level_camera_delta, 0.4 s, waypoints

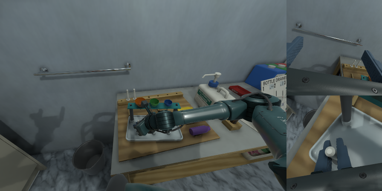R -34 434 337, -53 71 46, 65 0 76, 10. L -368 -11 135, -10 16 98, 99 -7 11, 110. Base. Head -12 36. Camera 515, 0 59 81, 100 0 0

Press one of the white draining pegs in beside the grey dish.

R500522500499500500490 L500500502500500500500 B500500500
